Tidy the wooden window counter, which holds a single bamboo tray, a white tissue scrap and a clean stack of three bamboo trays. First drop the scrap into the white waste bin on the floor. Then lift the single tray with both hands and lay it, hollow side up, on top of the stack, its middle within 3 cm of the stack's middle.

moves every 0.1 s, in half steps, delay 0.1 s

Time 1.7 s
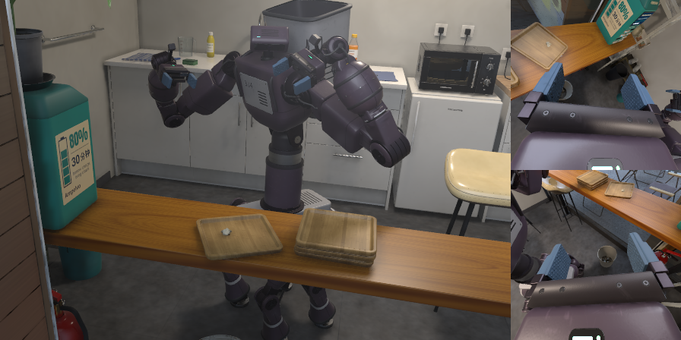C523 R435606703554529421420489441094e411661793 L523578606419543459444466576094e608629611

hold
L497508495
L491520485500498496493
L480544467502492490500
L472568449503488488487
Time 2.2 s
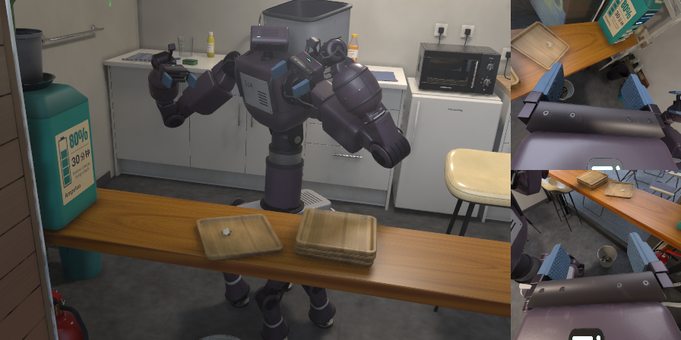C523 R435606703554529421420489441094e411661793 L521581603421545458442467575092e608630611

L463586436503486483500
L458598425502484481493
L456602421504484480500
L457604423504484480494
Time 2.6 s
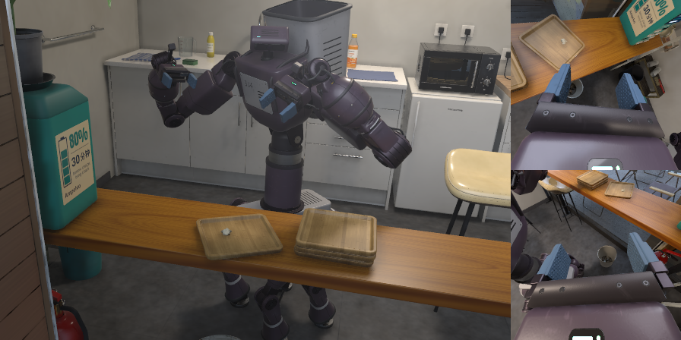C523 R435606703554529421420489441094e411661793 L513599589432555452431473567074e610631613

L457604423501484479500
L457602423501484479494e476478474
L457602423504482480500
L456602421504482480494
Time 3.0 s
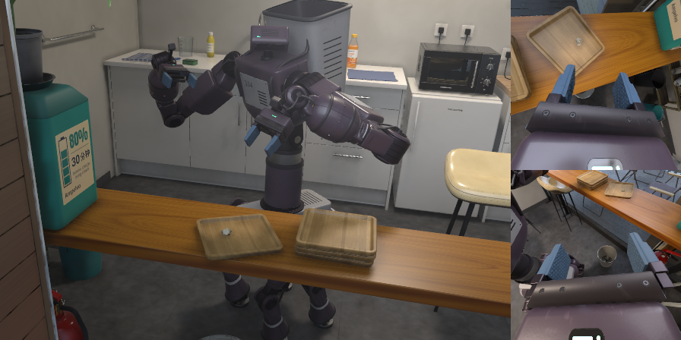C523 R435606703554529421420489441094e411661793 L503621573447565446420483558062e608626609

L457602423502484481500
L457600423502484481495e438488458
L462590429502484481500e434506463
L467576440501486484500e435518471
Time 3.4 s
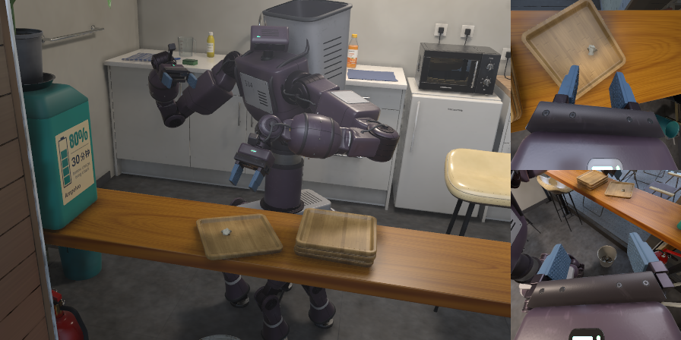C523 R435606703554529421420489441094e411661793 L494643556464573442412494547051e597621601

L475554456501490488500
L483536473
L491520485501498497500
hold
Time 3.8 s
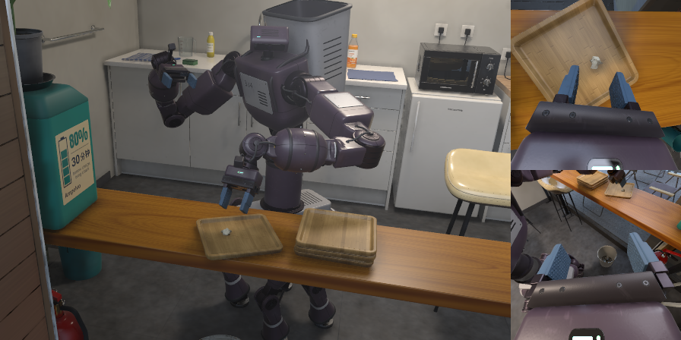C523 R435606703554529421420489441094e411661793 L489654548473576441409499542051e586625596

hold
hold
hold
L496506491500500500495
L491512480
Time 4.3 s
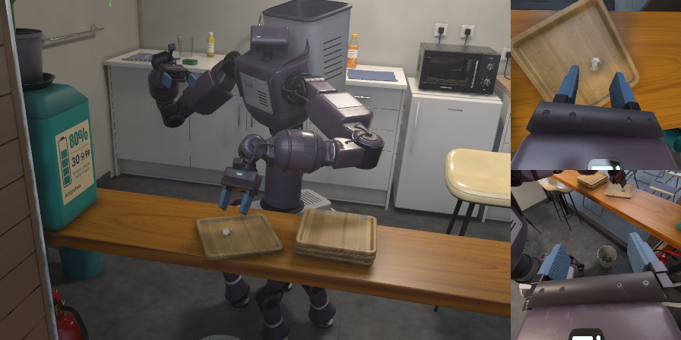C523 R435606703554529421420489441094e411661793 L489654547473576441409500541051e585626596

L480526463
L476538454
L481538465
L491532482
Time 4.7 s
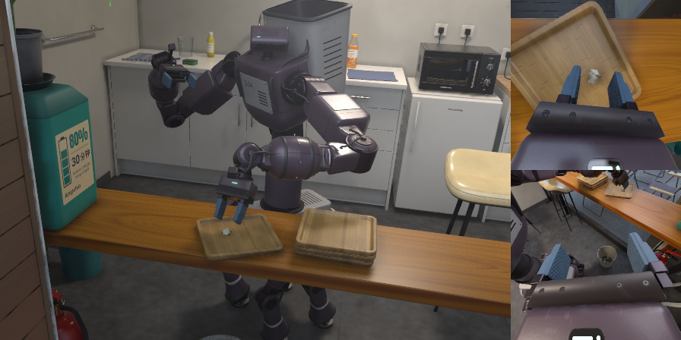C523 R435606703554529421420489441094e411661793 L485659540473576441409500541046e580629595

L497522495
L500516500
hold
hold
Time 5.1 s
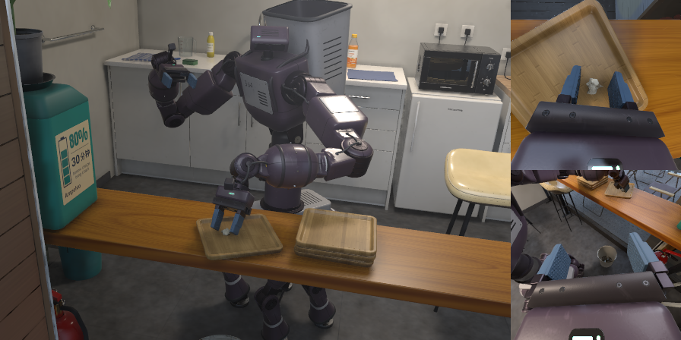C523 R435606703554529421420489441094e411661793 L484665538473576441409500541046e578632595

L500498500500500500460
L500500500500500500460
L500500500500500500460
hold
hold
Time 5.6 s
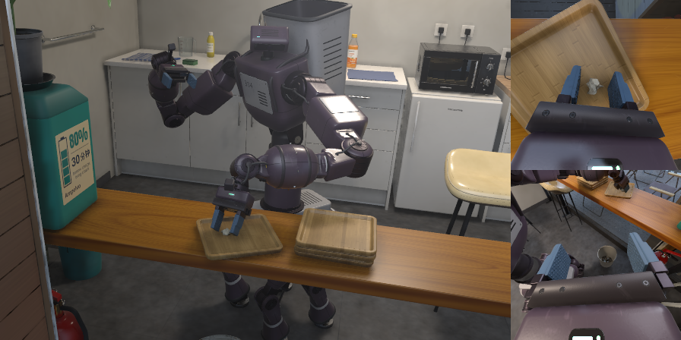C523 R435606703554529421420489441094e411661793 L484665538473576441409500541046e578632595

L500500500500500500468
hold
hold
L500498500
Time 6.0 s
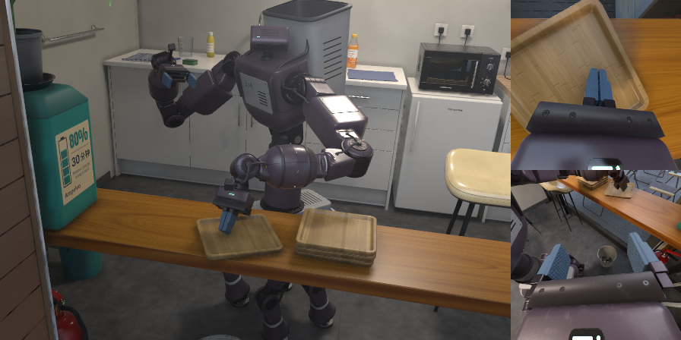C523 R435606703554529421420489441094e411661793 L484665538473576441409500541000e578632595

L500492500
L501480502
L507462514
L514450529e522476501
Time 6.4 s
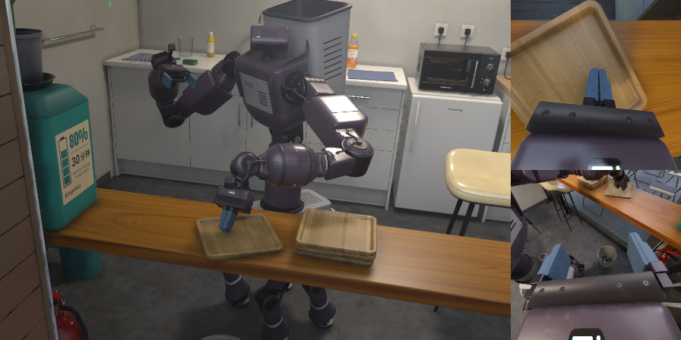C523 R435606703554529421420489441094e411661793 L484663538473576441409500541000e578631595

L521448545
L524456555
L520468546
L514482529
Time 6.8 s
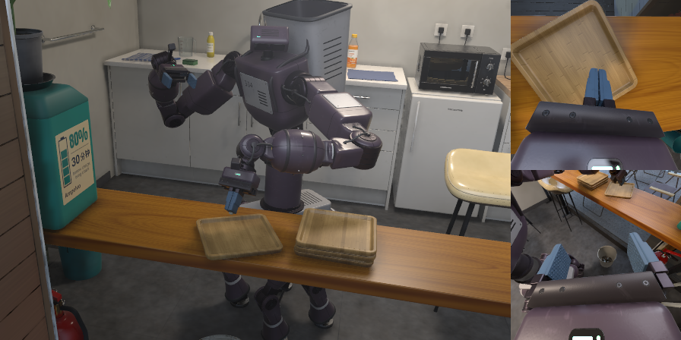C523 R435606703554529421420489441094e411661793 L488652547473576441409500542000e584625596

L506492513
hold
L500500500
hold
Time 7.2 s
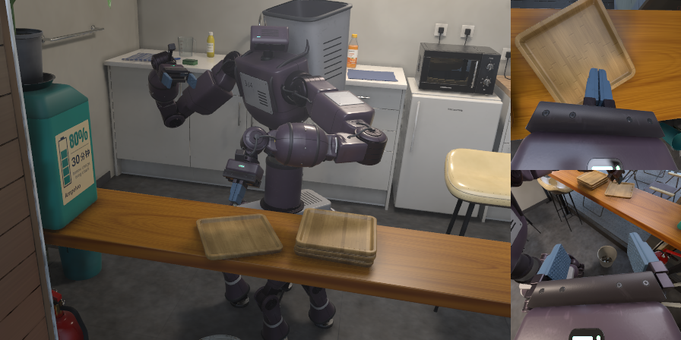C523 R435606703554529421420489441094e411661793 L490650551473576441409500541000e587622596

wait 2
L500500500
L500500504
L492500517
L485500538
L472502571e483518497
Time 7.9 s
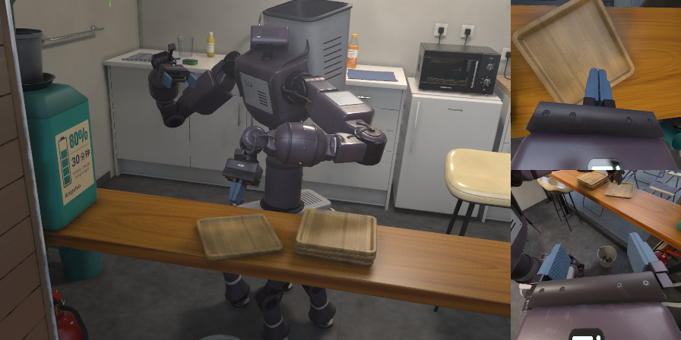C523 R435606703554529421420489441094e411661793 L489650553473576441409500541000e587622596

L462504598502502499500e471528494
L454506614e456536492
L451506621502502499500e443540492
L450506623502504499500e429546494
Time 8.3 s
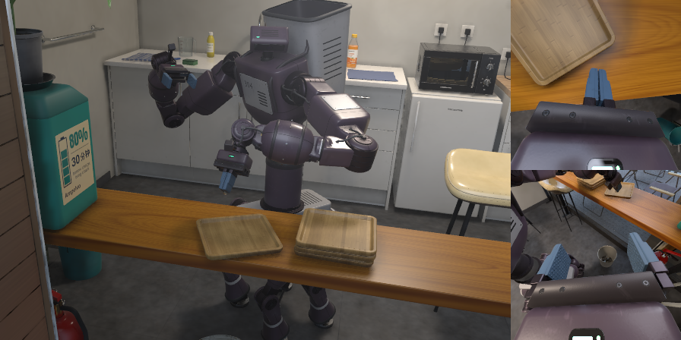C523 R435606703554529421420489441094e411661793 L481651575473577442409500542000e581628595

L451508625e417554497
L452520622502502499500e409562503
L454536617502502499500e411566513
L463564604502504499500e428570525
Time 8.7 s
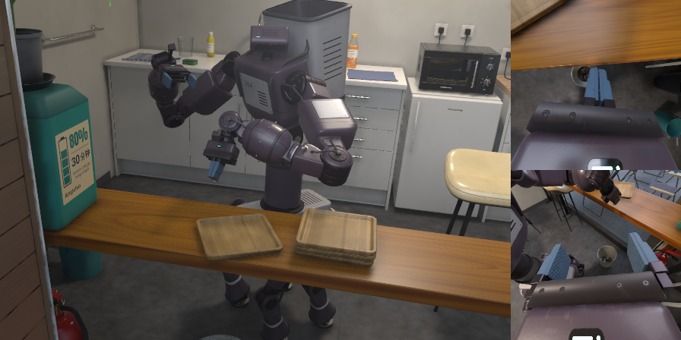C523 R435606703554529421420489441094e411661793 L471654601472577443410500544000e563639595

L471588584502504499500e454568535
L480612556502504499500e487562537
L489624534502504499500e508554536
L499634521e523548535
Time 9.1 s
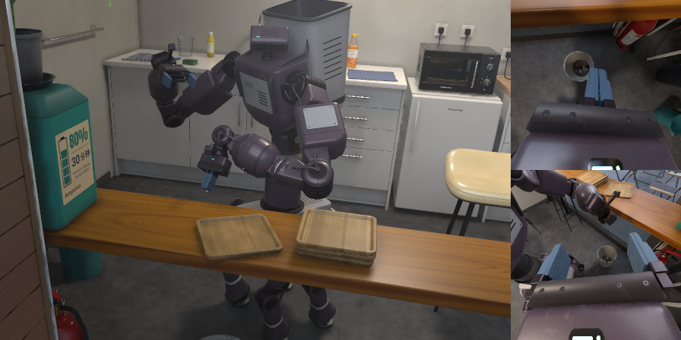C523 R435606703554529421420489441094e411661793 L465674617471578444411500546000e553653601

L501634511502502499500e525542535
L502632504502504499500e524536533
L505634497502504499500
L509634491
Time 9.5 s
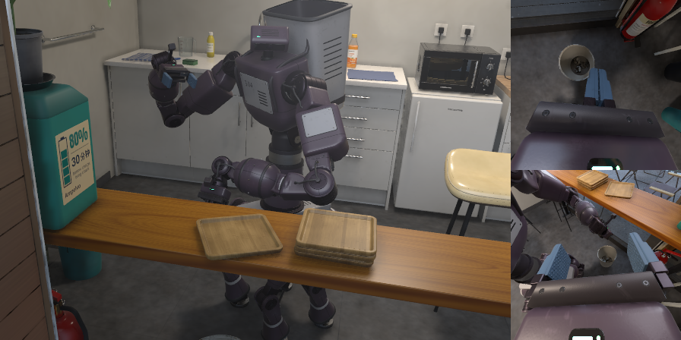C523 R435606703554529421420489441094e411661793 L465703619471579446412501548000e557663609

L512632483503502501500
L516630477502504499500
L519630469502504499500
L521628464
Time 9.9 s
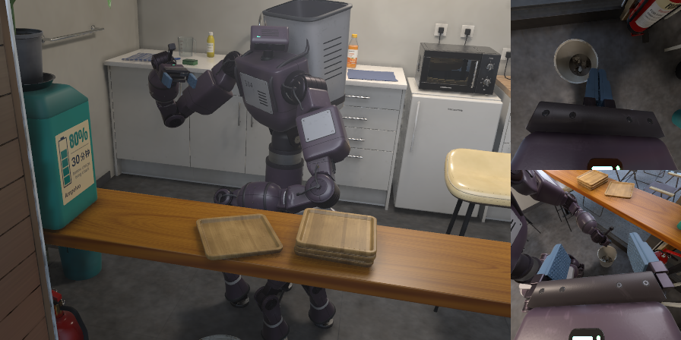C523 R435606703554529421420489441094e411661793 L467732616470579447413501549000e560669615

L523624454502502499500
L525622450502504499500
L527618445
L527616445503502501500
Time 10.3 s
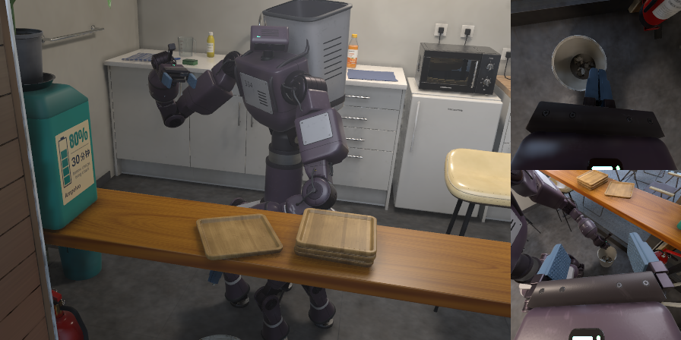C523 R435606703554529421420489441094e411661793 L472759607470580448414501551000e558674620

L525610446503502501500
L523596451502502499500
L519576460
L512550474
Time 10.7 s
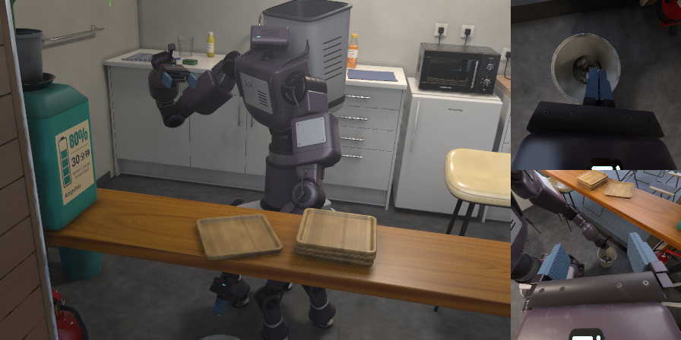C523 R435606703554529421420489441094e411661793 L477781596469581450415500553000e550680627

L508528485500500500540
L506512493
hold
L499500498
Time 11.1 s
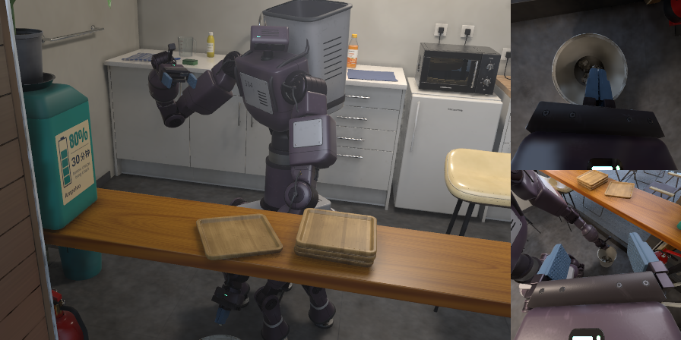C523 R435606703554529421420489441094e411661793 L478787593469581450415500553007e545682631

hold
hold
hold
hold
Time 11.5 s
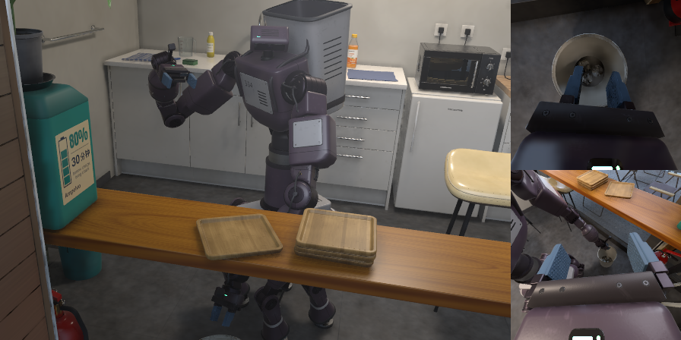C523 R435606703554529421420489441094e411661793 L478787593469581450415500553040e545682631

hold
hold
L493488508501498502500
L483474519502494504500
L466454536503488507500
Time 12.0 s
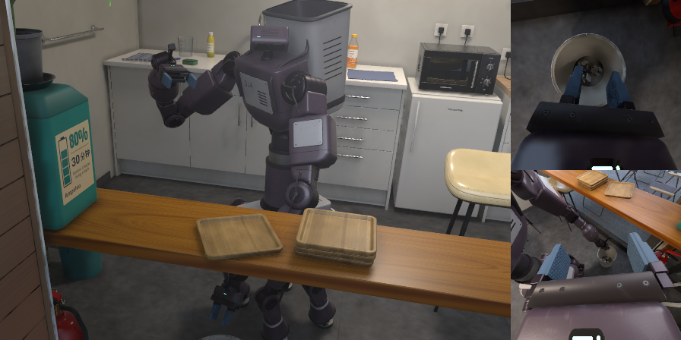C523 R435606703554529421420489441094e411661793 L477785594469581450414499552040e545682630

L454436553505482511500
L445418561507478514500
L441408563508476516500e519506507
L444398560508474516500
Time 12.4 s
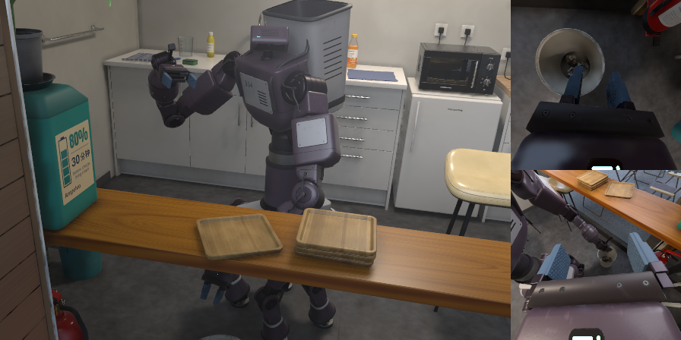C523 R435606703554529421420489441094e411661793 L467770606469580449409489539040e550681629

L449392555508476516497
L455382541505478515497
L466380531503482512497
L474374521503488507497
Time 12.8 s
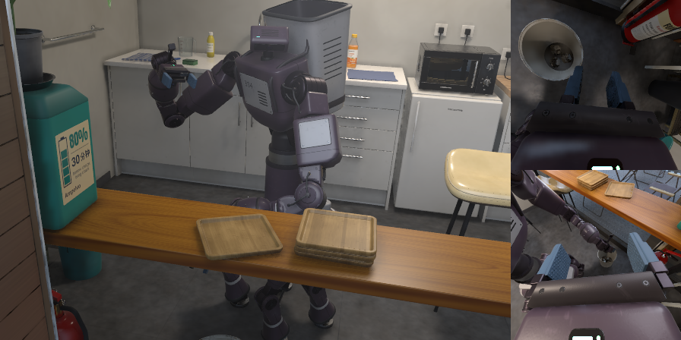C523 R435606703554529421420489441094e411661793 L457746616469579448405477523040e553682630

L483372510503492505500
L490370498502494504500
L498370490502494504500
L500368487502494504500
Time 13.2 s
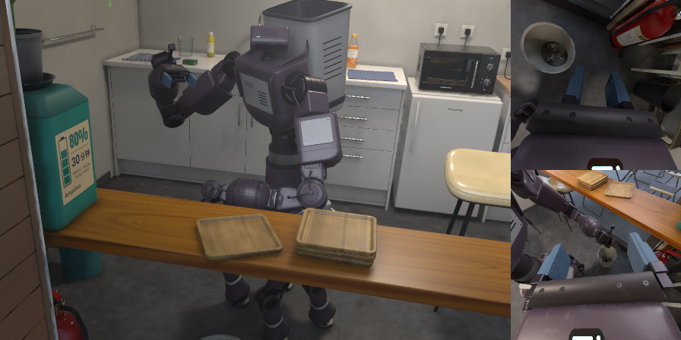C523 R435606703554529421420489441094e411661793 L454718618468579448405473517037e553678625

L504368485502494504500
L505368482502494504500e487474468
L505368482502494504500e482474471
L511370477502494504500e480468467
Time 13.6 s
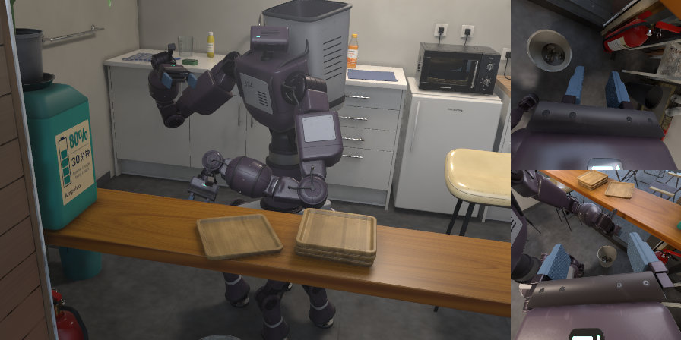C523 R435606703554529421420489441094e411661793 L455689615468579448405470513037e552672617

L519372471502494504500e487462462
L537384461502492504500e504460463
L551394449503492505500e526460466
L570416438503488507500e555466476
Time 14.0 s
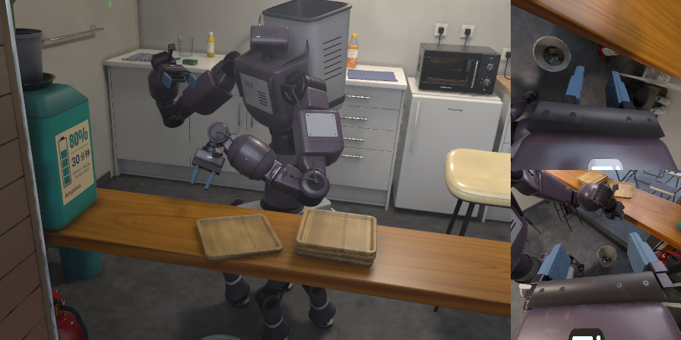C523 R435606703554529421420489441094e411661793 L462663609468579447406467508037e550665610

L587436430504484509500e581472488
L597460423505482511500e603480502
L604478420503484512497e613486515
L606492421503484512500e616492529
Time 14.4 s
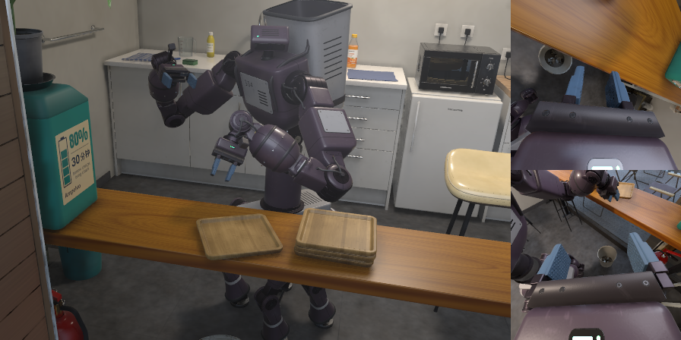C523 R435606703554529421420489441094e411661793 L480651593468578447408460496037e566658607

L606498421504484509500e608494542
L606498421504486509500e596496548
L604500425502486510500e583500549
L589504431502486508500e563502543
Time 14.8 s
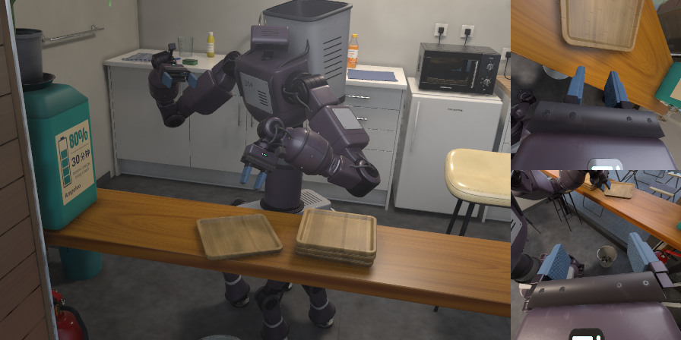C523 R436605703554529421420489441094e411661793 L503650576468578446413454485034e590657615

L573502443503490505500e545500534
L552500464502494504500e528500522
L532502478501496502500
L512502488
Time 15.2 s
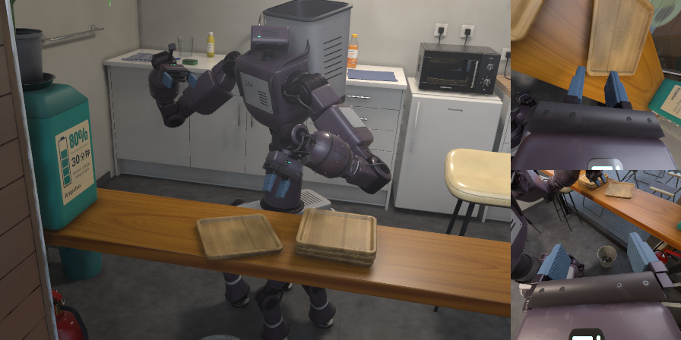C523 R436606703554529421420489441094e411661793 L517650566468577445416450479034e600657622

L503500496500498500500
hold
hold
hold
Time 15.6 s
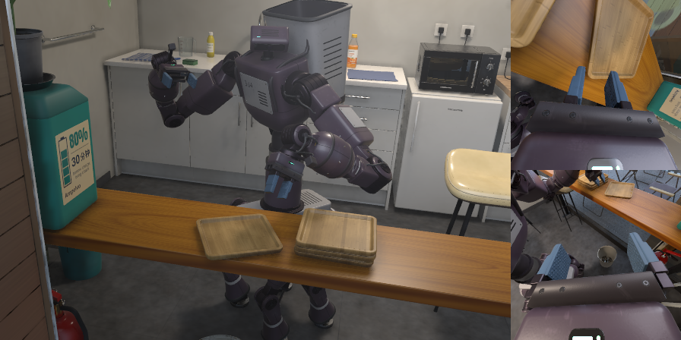C523 R435606703554529421420489441094e411661793 L518650565468577445416450478034e601657623

L500500500
L498504496500500500488
L496512491
L491528480
L485546469
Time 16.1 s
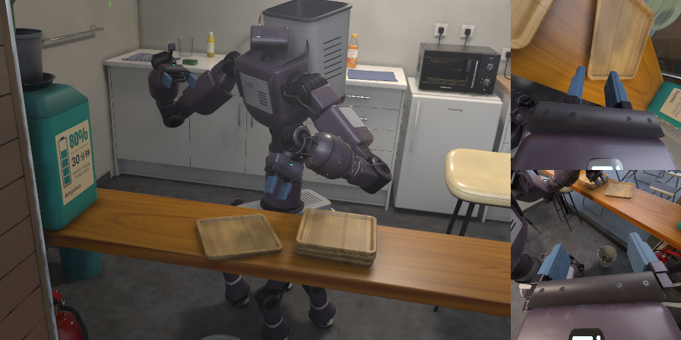C523 R435606703554529421420489441094e411661793 L518651564468577445416450478032e601657623

L485550467
L489542476e487518506
L493530486
L496522491
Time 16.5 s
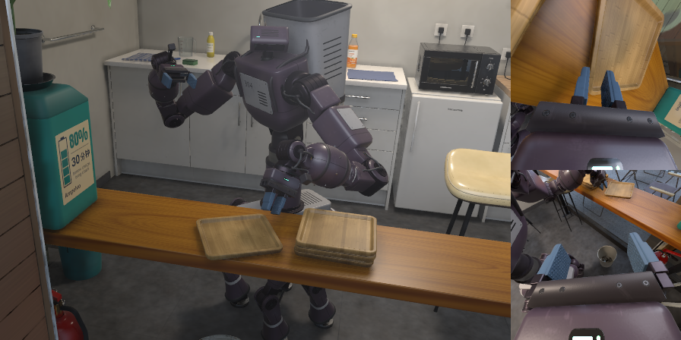C523 R435606703554529421420489441094e411661793 L515660558468577445416450478022e598660623

L497516495
L498512496
L499508498
hold
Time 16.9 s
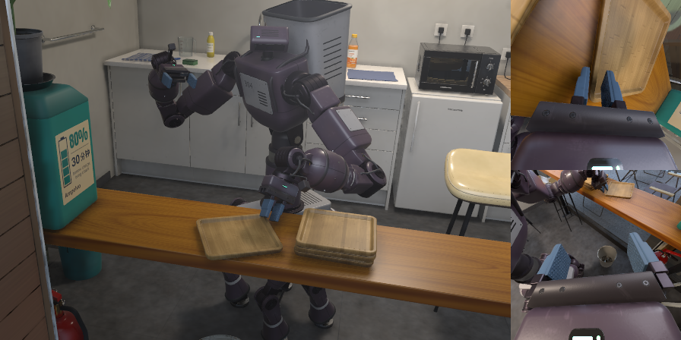C523 R435606703554529421420489441094e411661793 L514664556468577445416450478022e597661624

hold
hold
L497502499
L497504499500500500478
L497504499
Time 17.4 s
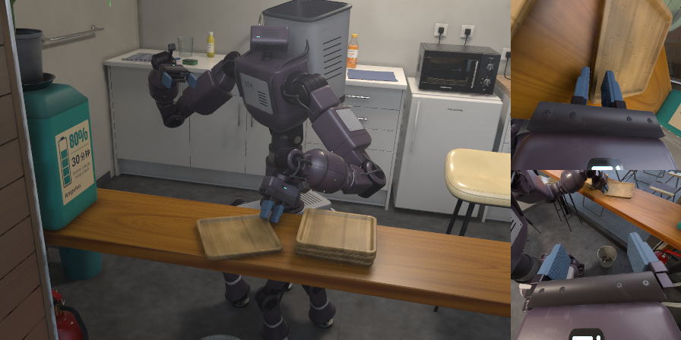C523 R435606703554529421420489441094e411661793 L514665556468577445416450478022e597662624

hold
hold
hold
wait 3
L493500503500504500500
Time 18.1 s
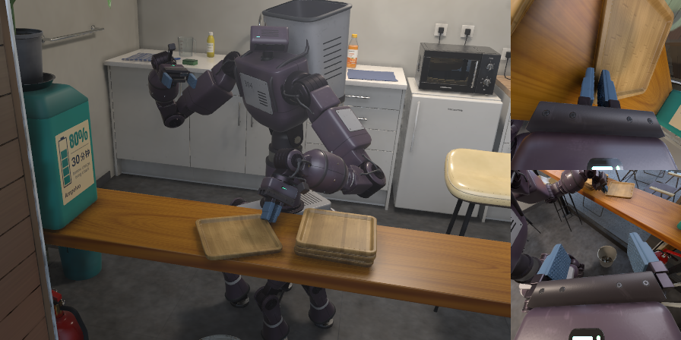C523 R435606703554529421420489441094e411661793 L514665556468577445416450478010e597662624

L484500508500508500500
L467500514500514500500
L452500520502522499500
L435500526502530499500e473498480
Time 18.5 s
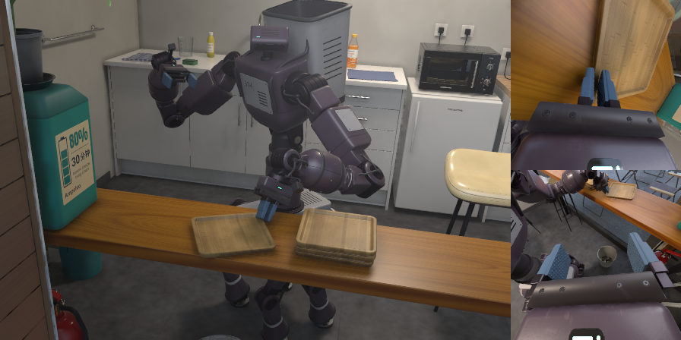C523 R435606703554529421420489441094e411661793 L509665558465578448415450484010e596661623

L423500530500534500500e465500477
L417498530498536501500e461498474
L414498529500536500500e457496470
L412500528500536500500e451496470
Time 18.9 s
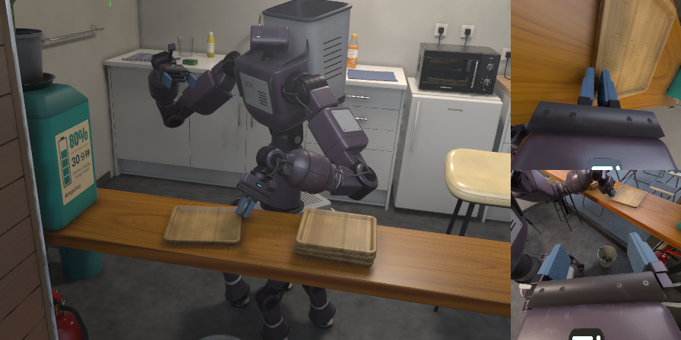C523 R435606703554529421420489441094e411661793 L492665565453578458413451506010e589661618

L413500528500536500500e449496471
L413498528501536502500e444496471
L414498525501534502500e441496473
L414498523501532502500e438496476
